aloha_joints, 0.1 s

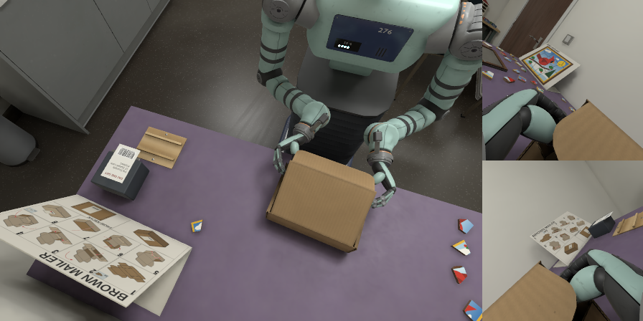R joints 9 9 -43 121 -47 -82 173, 460 -92 113, 94 34 -7, 34 -94 1, 0, tips 10 37 103, 14 49 106, 3 50 106. L joints 4 14 -32 126 -41 -61 161, 474 129 110, 87 -49 -7, -49 -87 -1, 0, tips 10 -34 104, 16 -47 106, 4 -48 106. Torso joints 211. Base. Camera 768 -76 850, -36 -19 -91, -34 94 -6
[0.063, 0.242, -0.561, 2.192, -0.712, -1.064, 2.812, 0.00, 0.010, -0.034, 0.104, 0.016, -0.047, 0.106, 0.004, -0.048, 0.106, 0.149, 0.150, -0.753, 2.113, -0.827, -1.426, 3.018, 0.00, 0.010, 0.037, 0.103, 0.014, 0.049, 0.106, 0.003, 0.050, 0.106, 0.211, 0.000, 0.000, 0.000]

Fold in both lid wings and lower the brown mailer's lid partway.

[0.043, 0.245, -0.550, 2.175, -0.732, -1.000, 2.811, 0.00, 0.014, -0.053, 0.095, 0.016, -0.031, 0.099, 0.004, -0.039, 0.102, 0.115, 0.148, -0.739, 2.105, -0.862, -1.348, 3.009, 0.00, 0.014, 0.056, 0.094, 0.016, 0.032, 0.100, 0.004, 0.042, 0.102, 0.211, 0.000, 0.000, 0.000]
